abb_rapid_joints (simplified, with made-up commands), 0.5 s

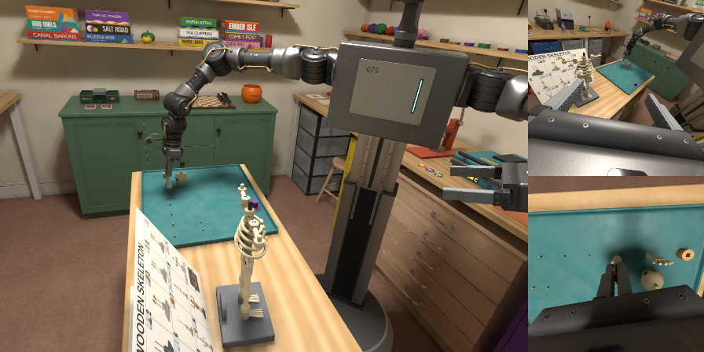R joints 69 90 -116 77 -35 5 -64, 281 -751 114, 13 -9 -99, -56 -83 0, 7. L joints 86 56 -87 97 -30 52 -116, 526 183 467, -13 -95 -28, -99 13 0, 110. Torso joints 874. Base. Camera 1179 77 726, -81 -36 -45, -44 89 8
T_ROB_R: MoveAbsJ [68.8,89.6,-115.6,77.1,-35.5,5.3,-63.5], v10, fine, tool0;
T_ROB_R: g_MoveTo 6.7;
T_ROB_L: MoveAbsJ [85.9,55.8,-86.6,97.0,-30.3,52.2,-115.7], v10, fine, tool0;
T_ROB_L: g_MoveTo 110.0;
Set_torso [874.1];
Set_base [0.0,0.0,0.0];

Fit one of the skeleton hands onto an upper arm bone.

T_ROB_R: MoveAbsJ [68.2,89.1,-113.6,78.8,-39.0,0.7,-40.7], v20, fine, tool0;
T_ROB_R: g_MoveTo 0.0;
T_ROB_L: MoveAbsJ [85.9,55.8,-86.7,96.9,-30.3,52.2,-115.7], v10, fine, tool0;
Set_base [0.0,-0.2,0.0];
